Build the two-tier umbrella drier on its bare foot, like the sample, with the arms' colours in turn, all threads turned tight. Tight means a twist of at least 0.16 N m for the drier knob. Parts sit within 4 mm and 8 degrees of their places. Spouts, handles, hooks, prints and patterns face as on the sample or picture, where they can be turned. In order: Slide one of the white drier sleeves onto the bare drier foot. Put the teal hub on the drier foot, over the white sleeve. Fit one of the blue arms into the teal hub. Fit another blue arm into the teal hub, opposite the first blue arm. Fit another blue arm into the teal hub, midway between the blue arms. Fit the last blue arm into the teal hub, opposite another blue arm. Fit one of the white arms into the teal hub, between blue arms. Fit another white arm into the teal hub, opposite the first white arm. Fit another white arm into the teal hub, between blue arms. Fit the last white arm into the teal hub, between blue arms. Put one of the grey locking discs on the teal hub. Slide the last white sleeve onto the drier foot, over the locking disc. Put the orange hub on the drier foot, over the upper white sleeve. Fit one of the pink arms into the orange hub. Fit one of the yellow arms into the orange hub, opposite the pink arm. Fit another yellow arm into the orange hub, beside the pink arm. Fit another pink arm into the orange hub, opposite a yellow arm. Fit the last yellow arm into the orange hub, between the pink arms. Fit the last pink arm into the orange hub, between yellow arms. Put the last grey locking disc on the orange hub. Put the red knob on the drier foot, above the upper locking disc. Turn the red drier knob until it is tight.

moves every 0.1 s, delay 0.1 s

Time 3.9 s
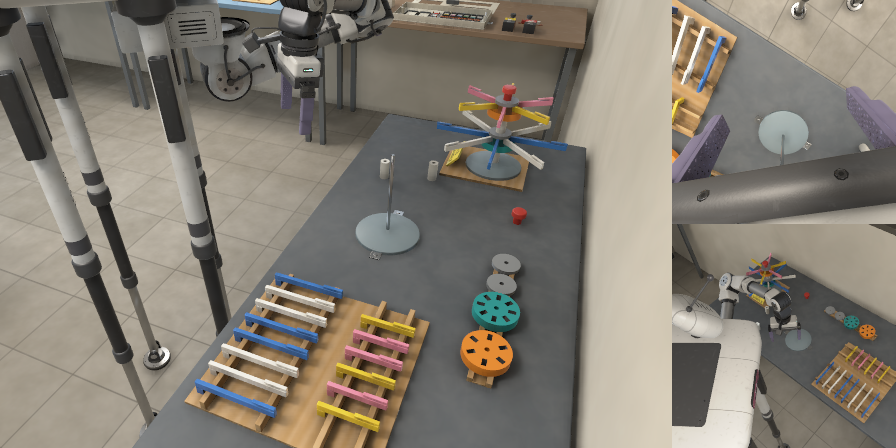C538 R480609472488599494463501593110e519580551

R526530538495489511460
R526530538494489511500
R526530538494489510500
R526531538494489511460
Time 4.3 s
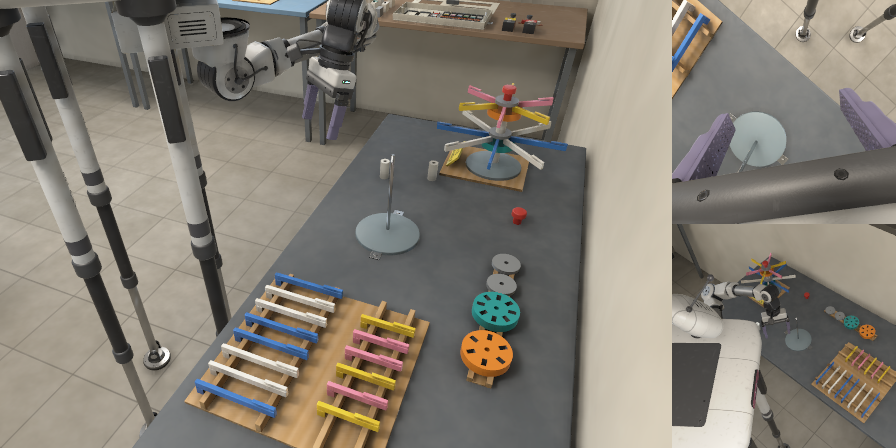C538 R491622487474595484449501586092e512598578

R527531537493488511464e457535548
R528531536492488510500e454529543
R528530536492488509500
R527531535492489510500
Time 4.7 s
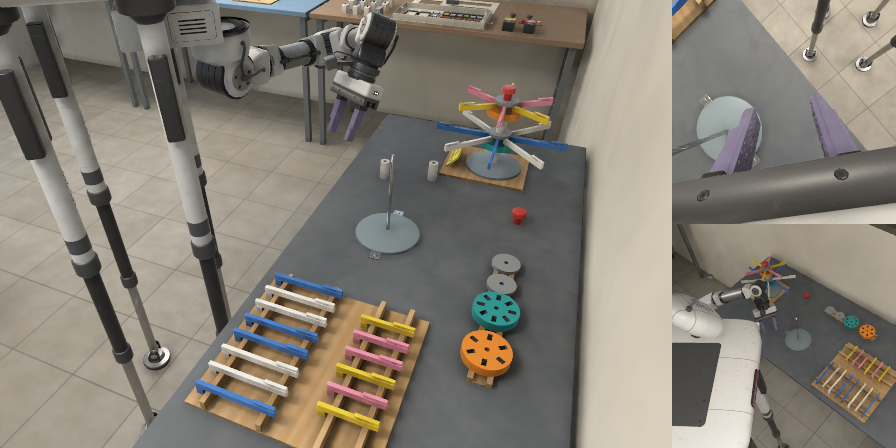C538 R503634502465588469436501577048e496614597

R528531535492489509500
R528531535492489508500e465525516
R529530536492490507500e468514515
R529531536492490507500e473515510
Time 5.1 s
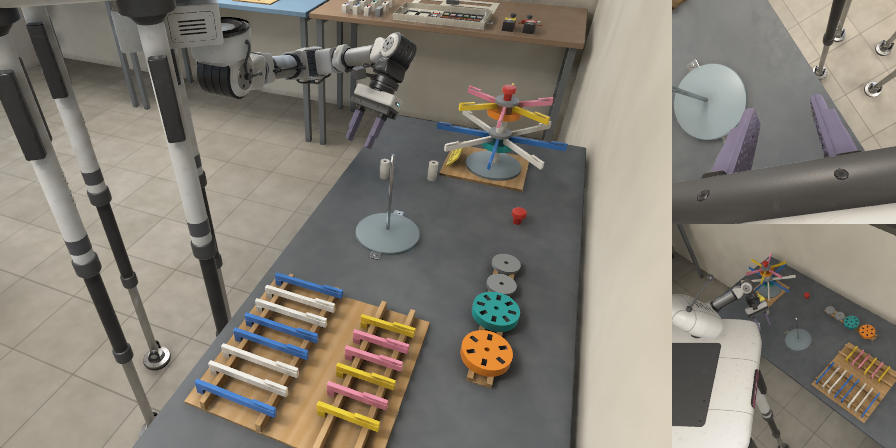C538 R514647516460579453425500566048e481630605

R529532535492491507500e479520504
R528532533492491506500
R526531531493492505500
R520525523495494503500
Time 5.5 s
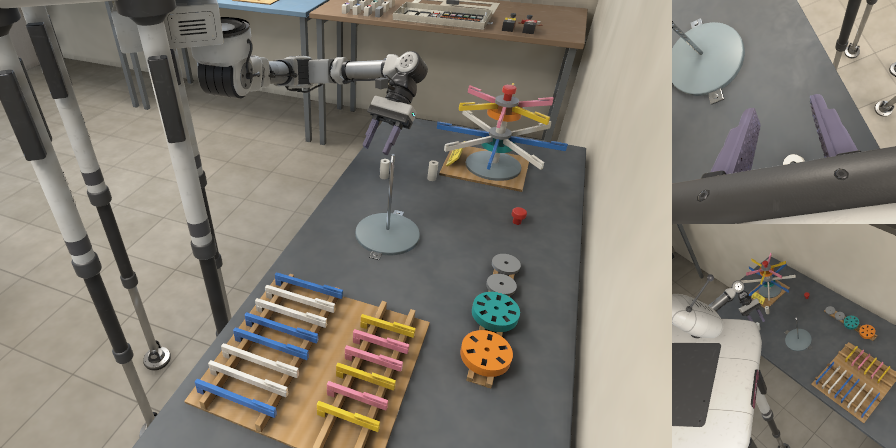C538 R526659530460568439417500555048e472637608

R513517513497496502500
R506508505
hold
R500500500
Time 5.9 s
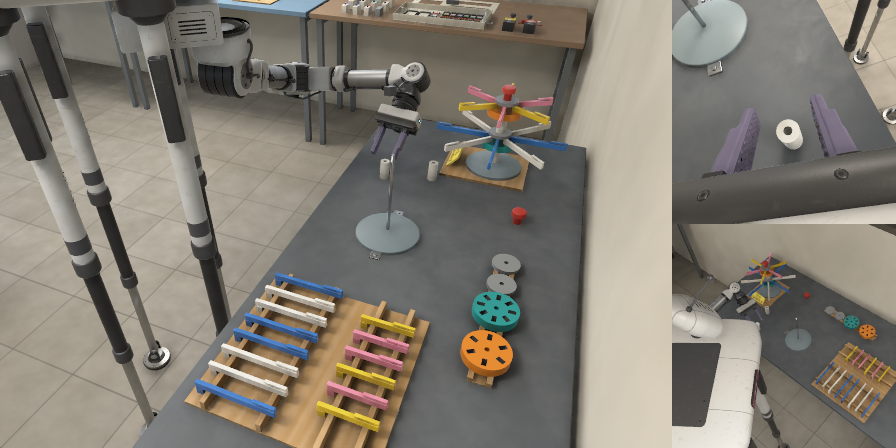C538 R531665536461565435414500551048e470641607

hold
hold
R501506500499499499500
R501514500
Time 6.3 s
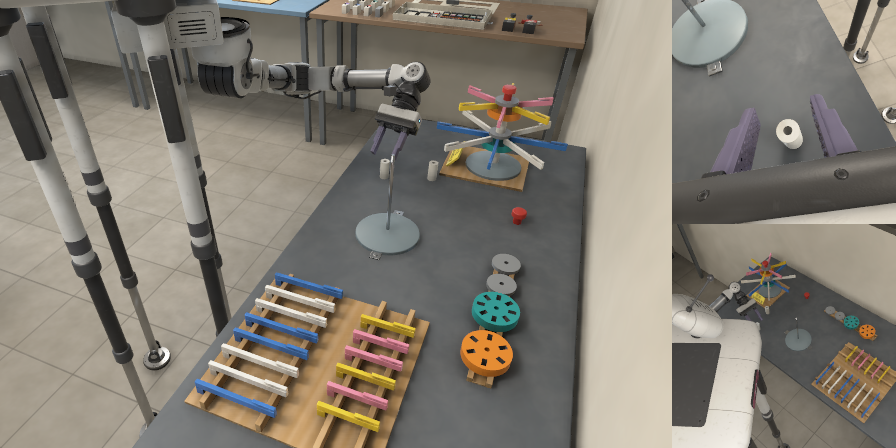C538 R531665536461565435414500551048e470641607

R502521501
R502524501
R502522501
R501518501
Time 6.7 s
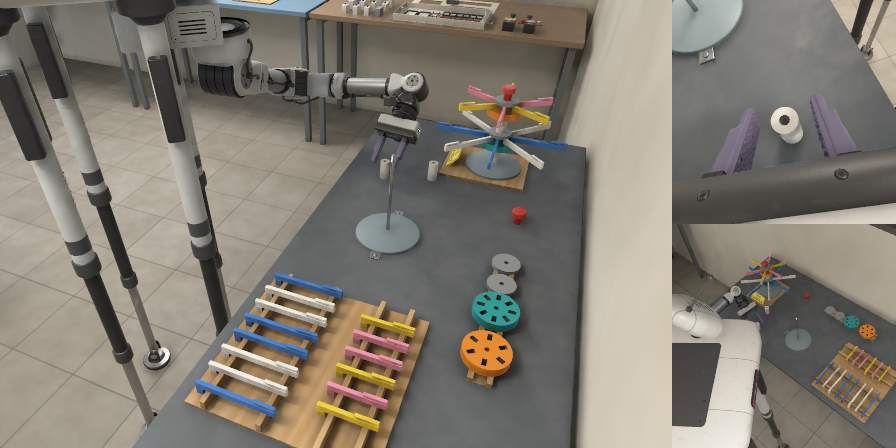C538 R531674536462565434414501551048e469645605

R501510501
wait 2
R500500500500500500460
R500500500500500500460
R500500500500500500460
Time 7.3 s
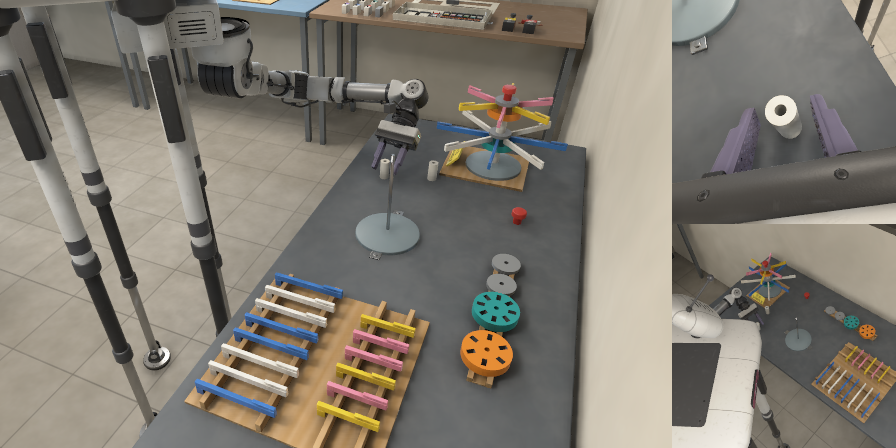C538 R532677536462565434414501551048e469647605

hold
R500500500500500500460
hold
hold
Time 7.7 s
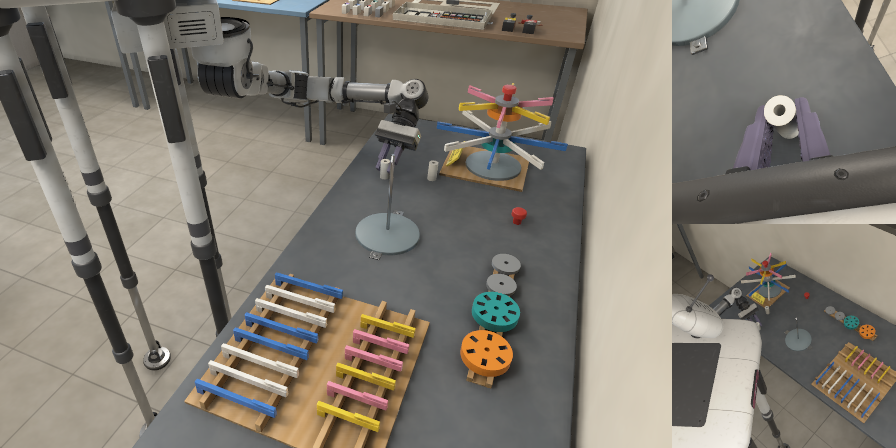C538 R532677536462565434414501551022e469647605

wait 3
R500492500500499500500
R500482498500498500500
R500468490500494500500
R500458480500489500500
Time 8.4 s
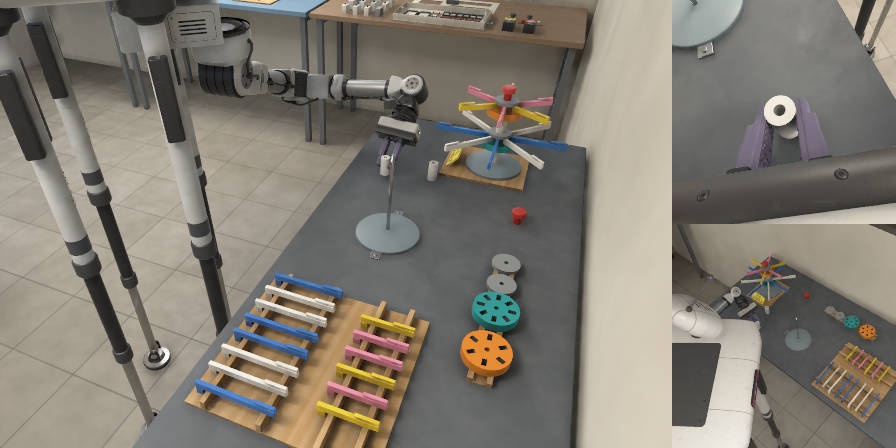C538 R532673536463565433413501549022e469646605

R500452471500487500500
R499451467500486500500
R499452464499486500500
R500453463499485500500
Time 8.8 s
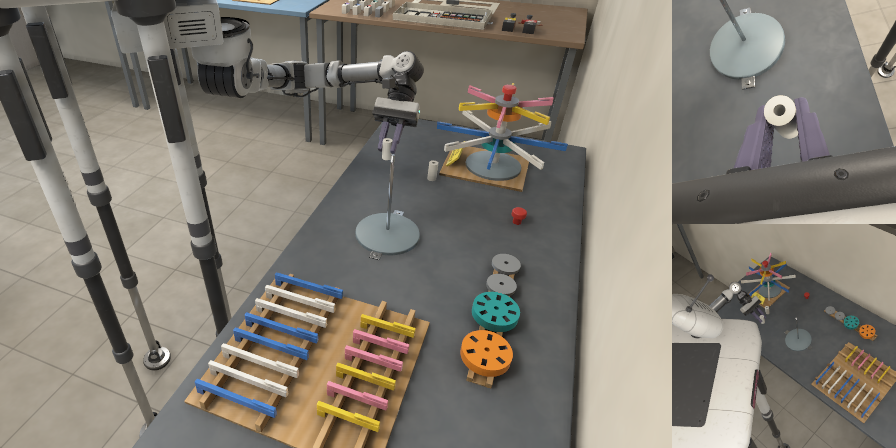C538 R531654524476565428405501532022e469640608

R500453462499485500500
R499455461499485500500
R499457459499486500500
R499459457499488500500
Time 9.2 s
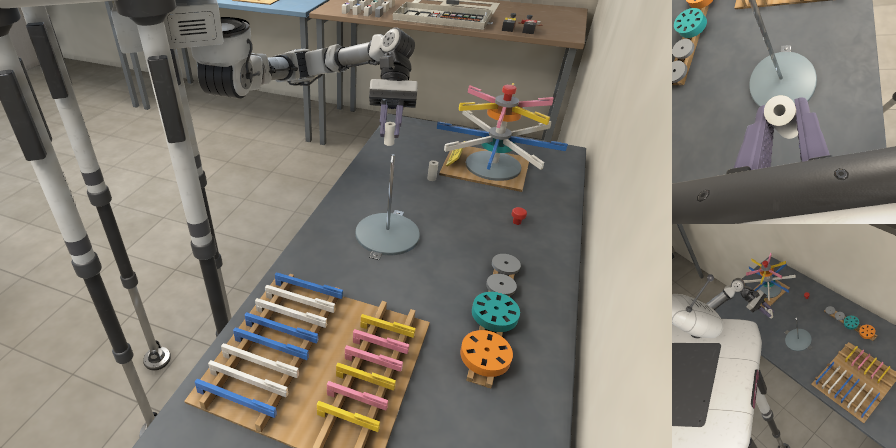C538 R531636508491565424401501512022e473632609

R499463456499489500500
R498468457499489500500
R498478465499490500500
R499489475499493500500
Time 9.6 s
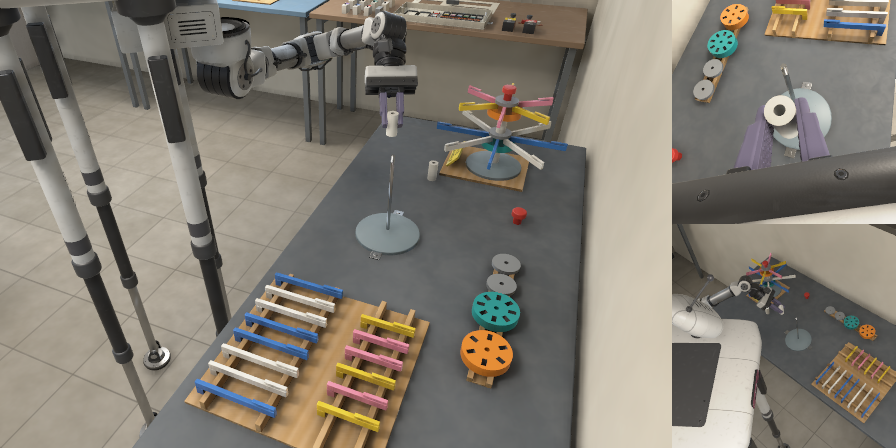C538 R530621491503564423400501497022e482620607

R501497488499496500500
hold
hold
R500500501
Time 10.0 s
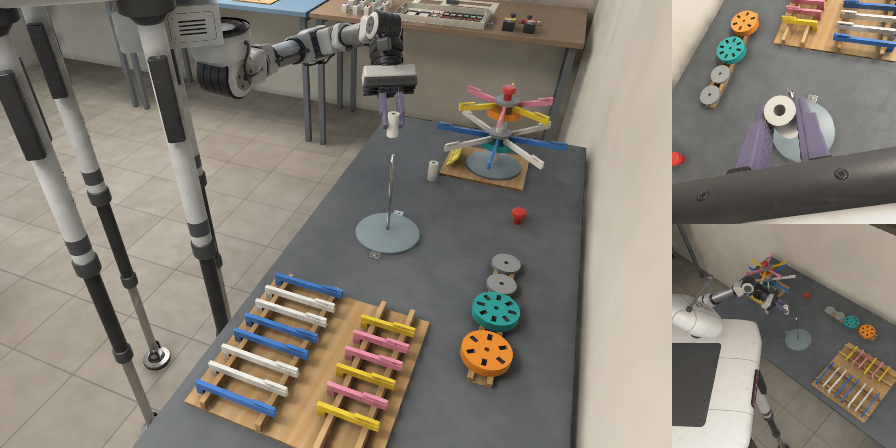C538 R530620486507563423400501492022e485615605

hold
R500501497
R500502490501500500500
R499504482
R499505474
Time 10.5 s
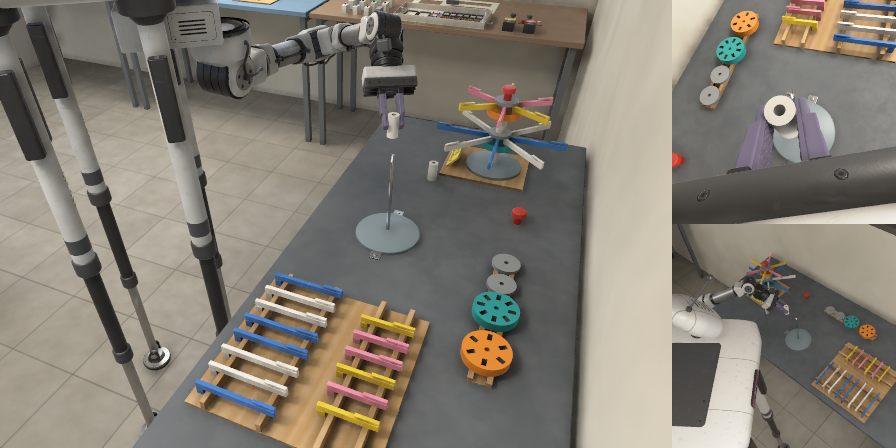C538 R530620485507564423400501492022e486615605

R498505473
R499504477
R499504485
R500504493
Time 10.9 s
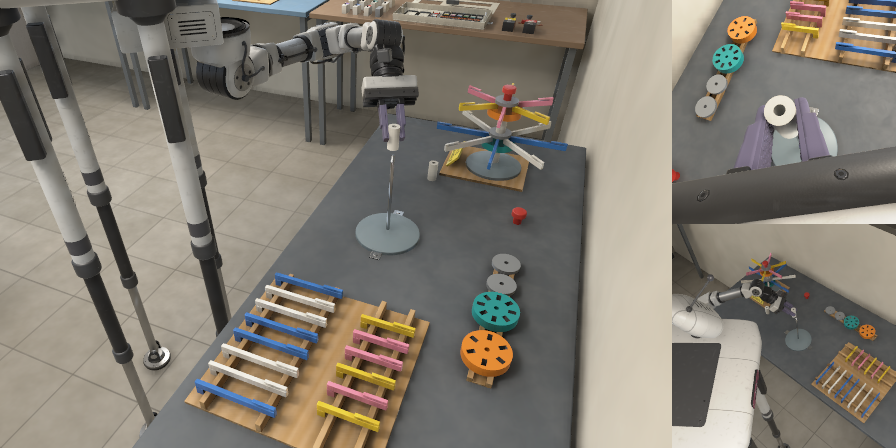C538 R529622475506564424400501492022e493612600

R500504498
R500505500
R500506501
R500507501
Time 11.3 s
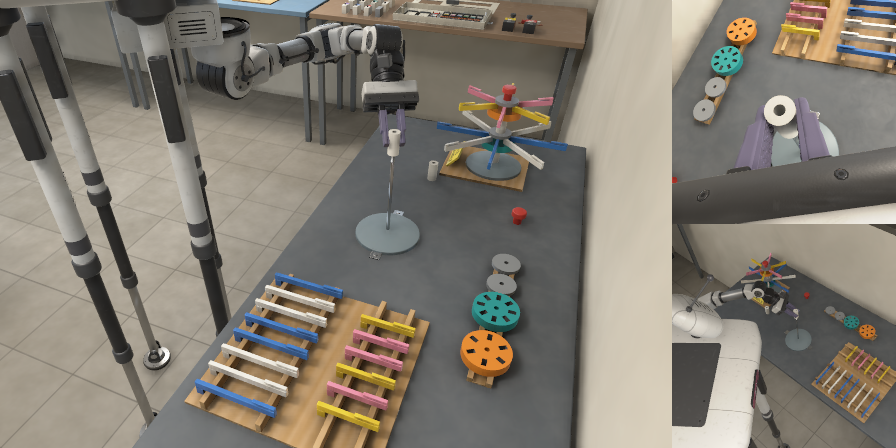C538 R529624473507564424400501492022e494612599

R500506500
hold
hold
hold
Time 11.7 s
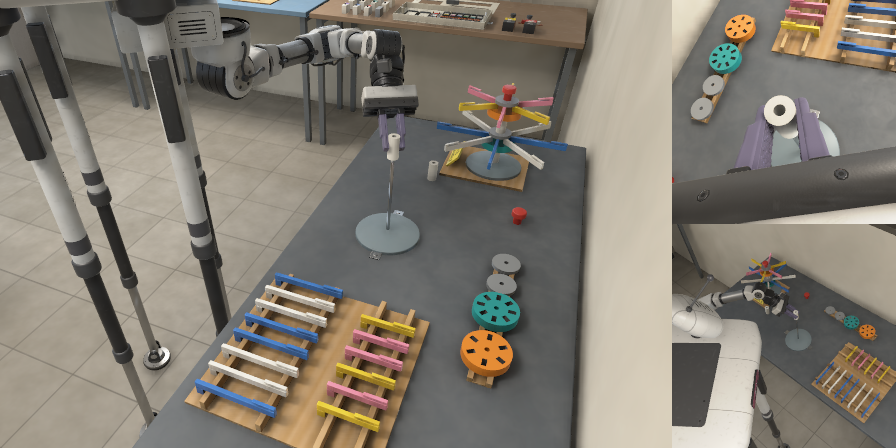C538 R529626473507564423400501492022e494613599

R500507500
R500515500
R500528500
R500537500
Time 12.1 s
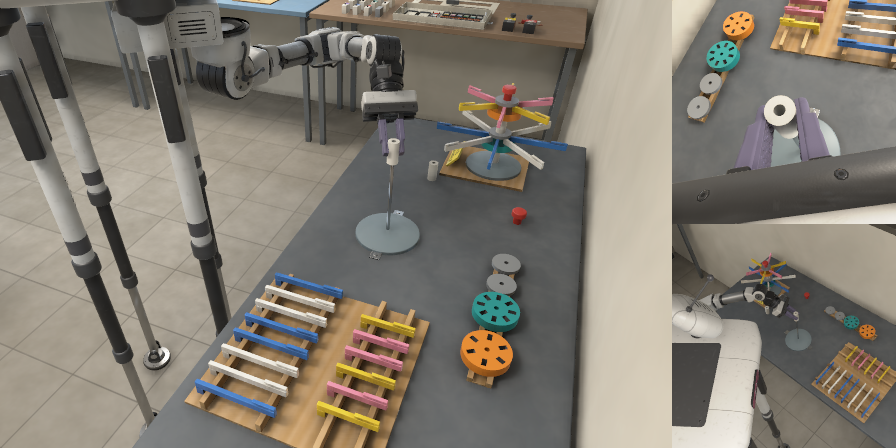C538 R529630473507564423400501492022e493615599

R500543500
R500544501
R500544500
R500543500
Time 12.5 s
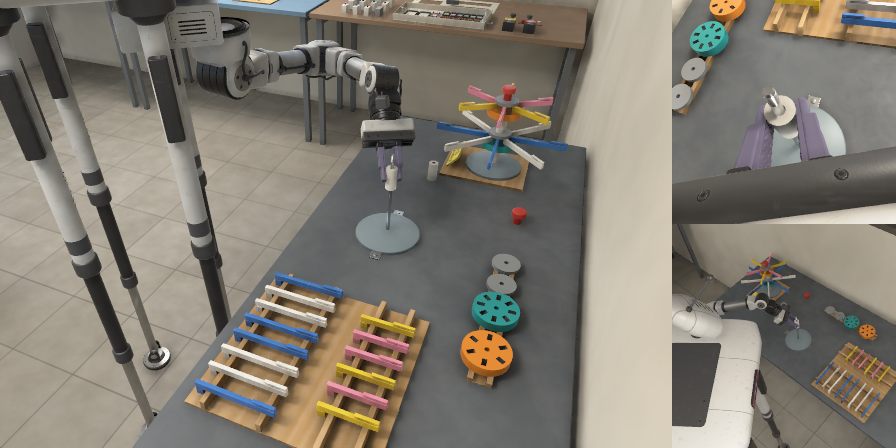C538 R530647473507564423400501492022e491623600

R500543500
R500543501
R501540500
R500534500
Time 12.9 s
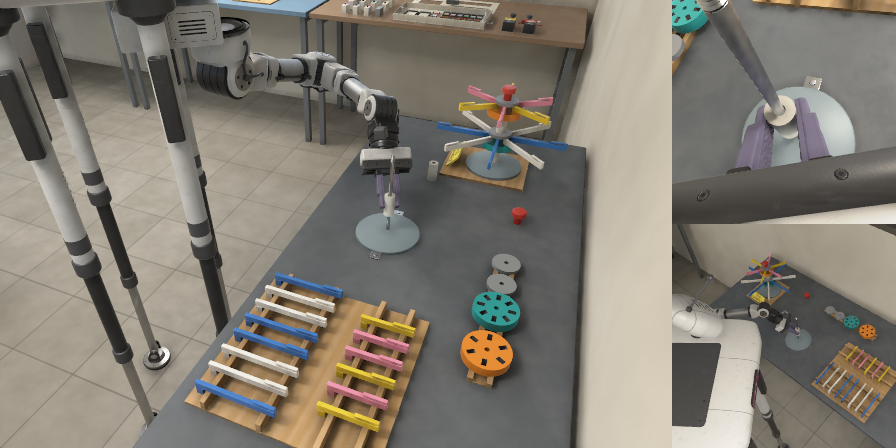C538 R530665473507564424400501492022e488632600

R500524500
R500515501
hold
R500502500
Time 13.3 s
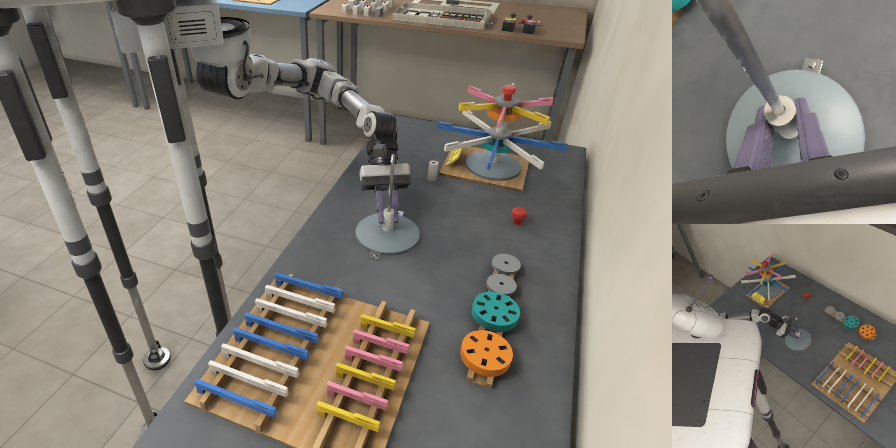C538 R530673473507564424400501492022e486637599

hold
hold
R500501500500500500527
hold
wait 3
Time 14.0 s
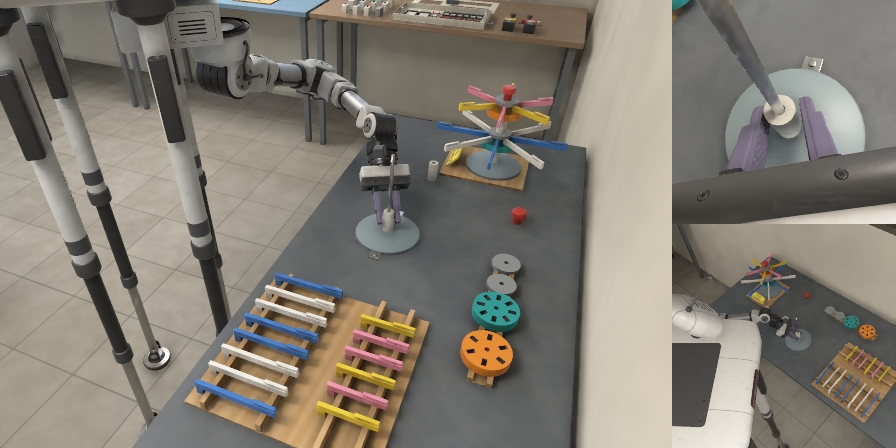C538 R530674473507564424400501492037e486637599

hold
R500496503
R500491509
R503484517500503500500
